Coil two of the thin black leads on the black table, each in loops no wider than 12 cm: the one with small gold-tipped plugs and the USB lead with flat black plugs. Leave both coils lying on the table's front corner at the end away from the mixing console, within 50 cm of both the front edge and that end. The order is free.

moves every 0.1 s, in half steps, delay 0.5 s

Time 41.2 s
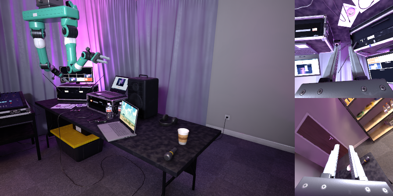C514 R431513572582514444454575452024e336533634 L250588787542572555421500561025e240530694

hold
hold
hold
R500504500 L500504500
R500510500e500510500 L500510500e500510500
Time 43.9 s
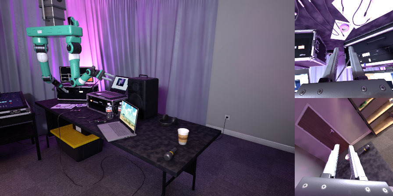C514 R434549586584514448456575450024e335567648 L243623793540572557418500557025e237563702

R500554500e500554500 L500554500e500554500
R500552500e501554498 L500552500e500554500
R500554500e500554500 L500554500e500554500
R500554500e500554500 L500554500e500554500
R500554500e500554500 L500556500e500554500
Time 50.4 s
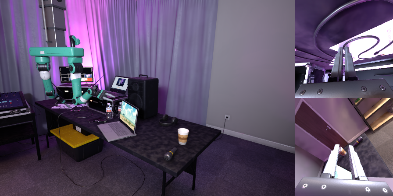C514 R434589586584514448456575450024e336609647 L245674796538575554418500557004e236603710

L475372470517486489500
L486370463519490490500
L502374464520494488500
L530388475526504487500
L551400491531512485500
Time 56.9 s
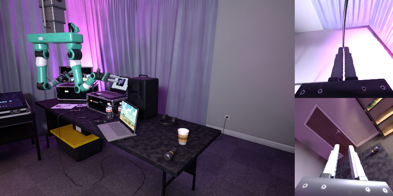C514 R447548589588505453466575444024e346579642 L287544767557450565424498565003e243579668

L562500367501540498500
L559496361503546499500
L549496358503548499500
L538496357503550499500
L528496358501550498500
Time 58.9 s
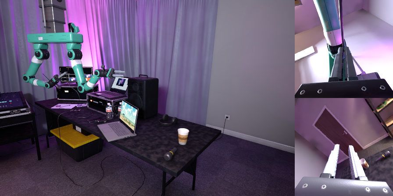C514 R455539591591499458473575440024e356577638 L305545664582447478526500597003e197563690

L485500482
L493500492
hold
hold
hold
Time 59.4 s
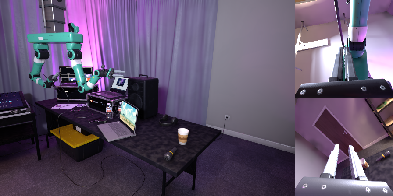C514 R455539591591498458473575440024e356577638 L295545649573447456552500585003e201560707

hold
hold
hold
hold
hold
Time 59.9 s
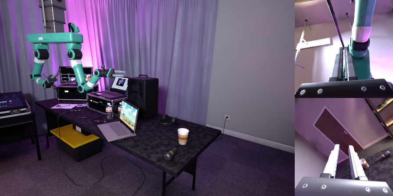C514 R455539591591498458473575440024e356577638 L294545648571447454555500584003e203560710

hold
hold
hold
hold
hold
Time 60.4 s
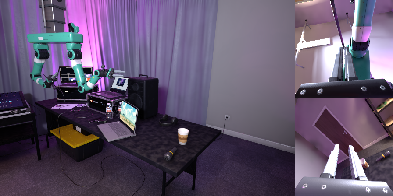C514 R455539591591498458473575440024e356577638 L294545648571447454555500584003e203560710

hold
hold
hold
hold
hold
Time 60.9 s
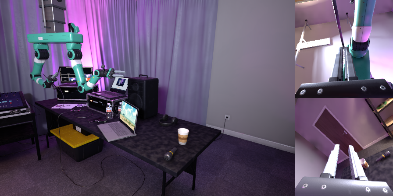C514 R455539591591498458473575440024e356577638 L294545648571447454555500584003e203560710

hold
hold
hold
hold
hold
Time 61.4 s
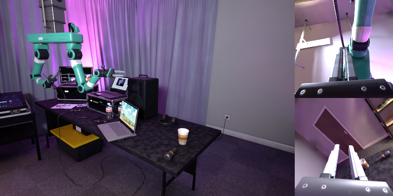C514 R455539591591498458473575440024e356577638 L294545648571447454555500584003e203560710

hold
B500497500
B498488499
B495475499
B493462499
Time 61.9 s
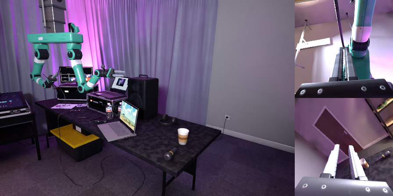C514 R455539591591498458473575440024e356577638 L294545648571447454555500584003e203560710

B491451498
B490444497
R501498498 B489440497
B489440497
B489443498
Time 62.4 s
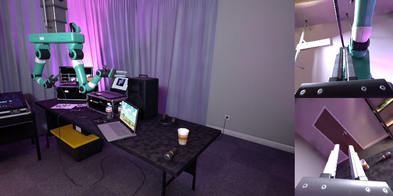C514 R461539588590499457473575440024e360577635 L300545644571447454555500584003e207560707

B491450498
B493460498
B495473499
L497500501 B497486500
hold
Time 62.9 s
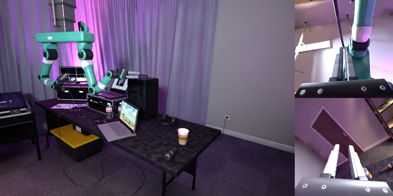C514 R488539570590498456473575440024e386577619 L327545628570447453556500583003e234560693

hold
B500500499
B500497499
B499495500
B499494500
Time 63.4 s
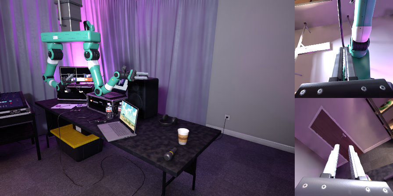C514 R502539560590498456472575440024e403577609 L342545619570447453556500583003e251560683

B499493500
B499493500
B499492500
B498492499
B498491499
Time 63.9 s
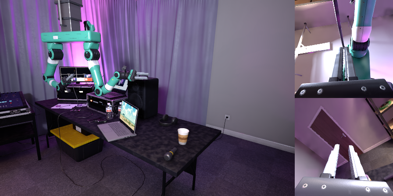C514 R503539560590498456472575441024e404577608 L342545619570447453556500583003e252560683

B498491500
B498490500
B498490499
B498490499
B499490500
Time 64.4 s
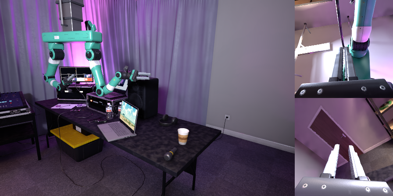C514 R506539557590498456472575441024e407577606 L346545616570447452556500583003e256560681

B499489500
B498489500
B498490499
B498490499
B498490500
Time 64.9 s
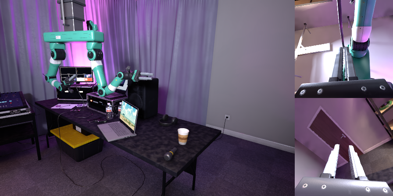C514 R510539554590498456472575441024e411577603 L350545614570447452556500583003e260560678

B498491500
B498491500
B499492499
B499493499
B499494500
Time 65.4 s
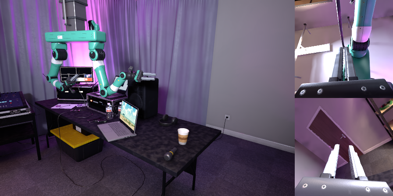C514 R516539551590498456472575441024e417577600 L356545611570447452556500583003e266560675

B499494500
B499495500
B499496500
B499497500
hold
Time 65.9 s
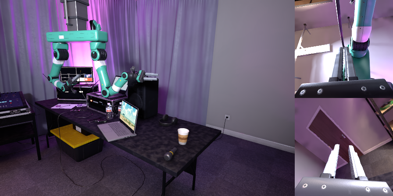C514 R519539548590498455472575441024e420577598 L359545609570447452556500583003e269560673

hold
hold
B500499500
hold
B500498500
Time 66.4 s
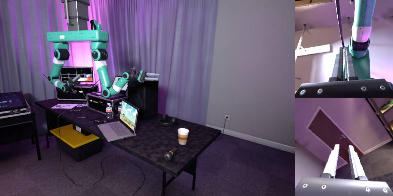C514 R521539547590498455472575441024e422577596 L361545607570447452556500583003e271560672

hold
B500498500
B500498500
B499497500
B499497500
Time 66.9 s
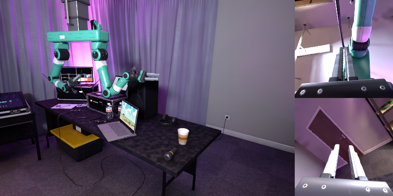C514 R521539547590499455472575441024e423577596 L361545607570447452556500583003e272560672

B499497499
B500497499
B500496500
B499496500
B499496500
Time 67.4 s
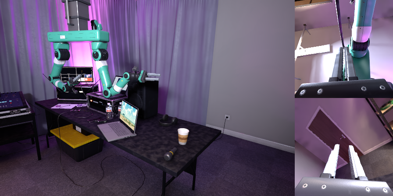C514 R522539546590498455472575441024e424577595 L363545606570447452556500583003e273560671

B499496500
B499495500
B499495500
B499495500
B499495500
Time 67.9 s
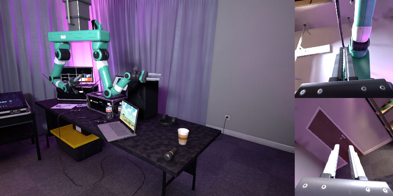C514 R524539545589498455472575441024e425577594 L364545605570447452557500582003e275560670

B499495499
B499495499
B499495500
B499494500
B499494500
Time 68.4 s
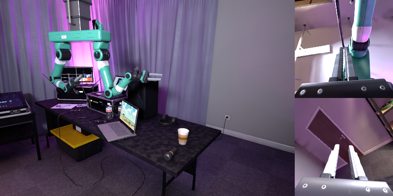C514 R526539543589498455472575441024e428577593 L367545604570447452557500582003e277560668

B499495500
B499495500
B499495500
B499495500
B499495499
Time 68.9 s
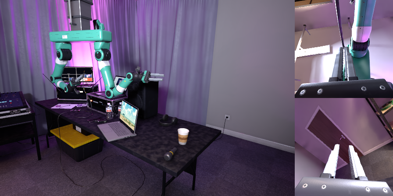C514 R528539542589498455472575441024e430577591 L369545602570447452557500582003e279560667

B500495499
B500495500
B499495500
B499496500
B499496500
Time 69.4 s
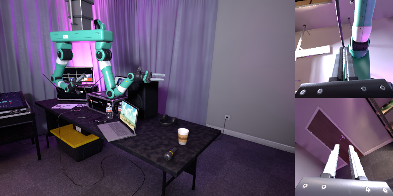C514 R531539540589499455472575441024e432577589 L371545601570447452557500582003e282560666

B499496500
B499496500
B500497500
B500497500
B499497500
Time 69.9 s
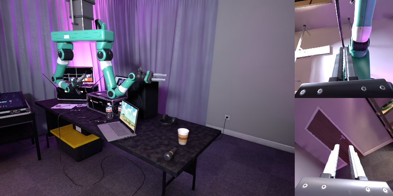C514 R533539539589499455472575441024e435577588 L374545600570447452557500582003e284560664

hold
B500498499
hold
B500498500
hold
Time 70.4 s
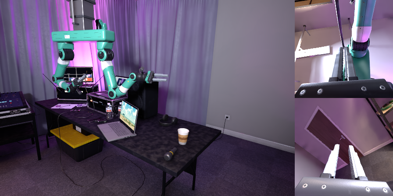C514 R535539538589498455472575441024e436577587 L375545599570447452557500582003e286560663

hold
hold
B499494500
B497483499
B494469498
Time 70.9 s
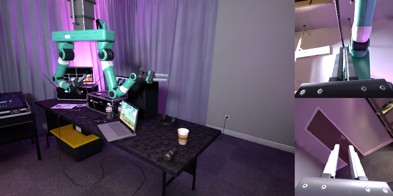C514 R535539537589499455471575441024e437577587 L376545598570447452557500582003e287560663

B492457498
B490448498
B489442498
B489439497
B489441497
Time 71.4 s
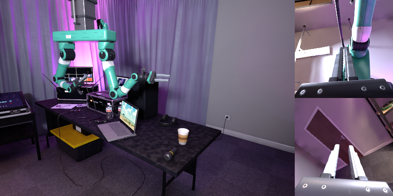C514 R539539535589499455471575441024e439577585 L380545596570447452557500582003e289560662

B490446498
B492454498
B494465498
B496478499
R497502501500500500500 B498491500
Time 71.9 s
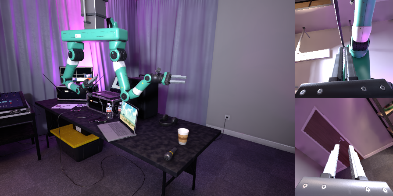C514 R564539516589498454471575441024e463577569 L405545579569447451558500582003e314560647

hold
B500500500
B500498500
B500496500
B499495500
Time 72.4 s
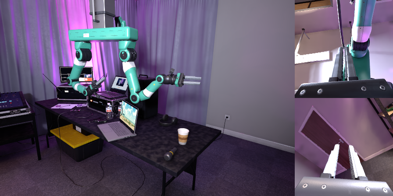C514 R581539504589498453471575441024e483577556 L422545568569447451558500581003e334560635

B499494499
B499493499
B499493500
B498492500
B498491500
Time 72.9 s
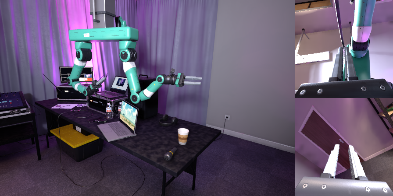C514 R581539504589498454471575441024e484577556 L423545568569447451558500581003e335560635

B498491499
B498491499
B498490500
B498489500
B499489500
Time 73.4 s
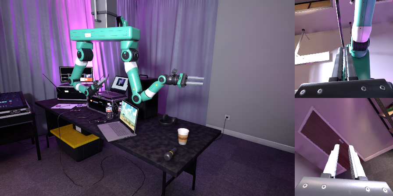C514 R584539502588498453471575441024e487577554 L426545566569447450558500581003e338560633

B499490499
B498490499
B498490499
B498490500
B498490500
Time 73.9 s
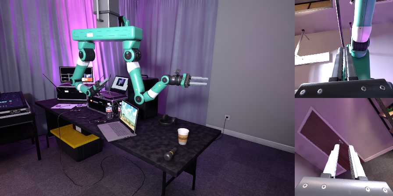C514 R589539498588498453470575441024e491577550 L431545563569447450559500581003e342560630

B498490500
B498491500
B499492499
B499492499
B499493500
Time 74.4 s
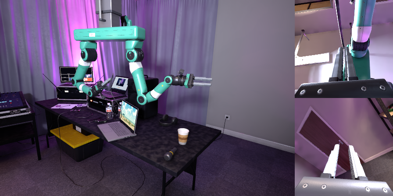C514 R594539495588498453470575441024e496577547 L435545560569447450559500581003e347560627

B499494500
B499495500
B499495500
B499496500
hold
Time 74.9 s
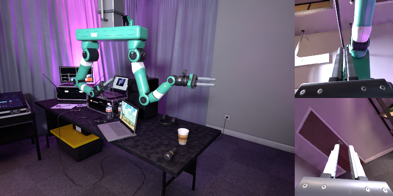C514 R598539492588498453470575441024e500577544 L440545557569447450559500581003e352560624

B500499500
hold
hold
B500499500
hold
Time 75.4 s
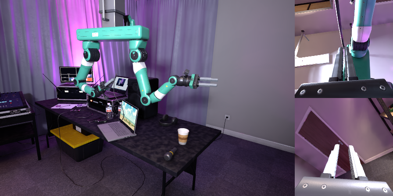C514 R600539491588498453470575441024e502577543 L442545556569447450559500581003e354560623

B499498500
hold
B500498499
B500498499
B499497500
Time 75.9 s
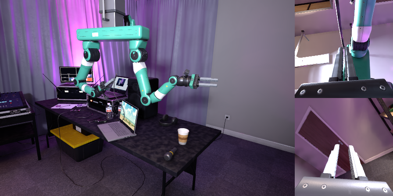C514 R600539491588498453470575441024e503577543 L442545556569447450559500581003e354560623

B499497500
B500497500
B500496500
B499496500
B499496500
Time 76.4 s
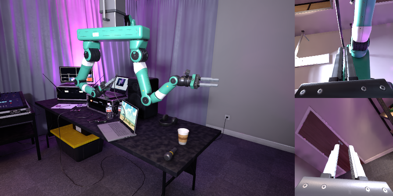C514 R601539490588498453470575442024e503577542 L443545555568447450559500581003e355560622

B499496500
B499495500
B499495500
B499495500
B499495499
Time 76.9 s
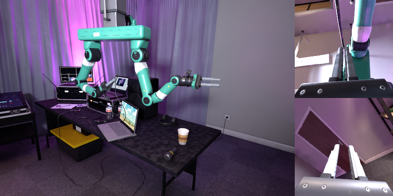C514 R602539489588498453470575441024e505577541 L445545554568447450559500581003e357560621

B499495499
B499495500
B499495500
B499495500
B499495500
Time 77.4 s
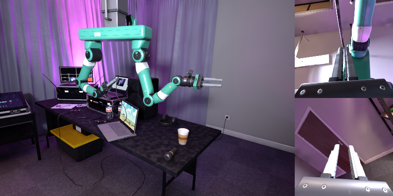C514 R604539487588498453470575442024e507577539 L447545552568447450559500581003e359560620

B499494500
B499494500
B499495500
B499495499
B499495499
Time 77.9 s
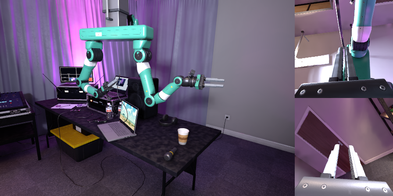C514 R607539485588498453470575442024e509577538 L449545551568447450559500581003e361560618

B500495500
B500495500
B499495500
B499496500
B499496500
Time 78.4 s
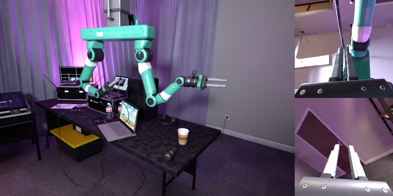C514 R609539483588498452470575442024e512577536 L452545549568447450559500581003e364560616

B499496500
B499496500
B499496500
B500497499
B500497499
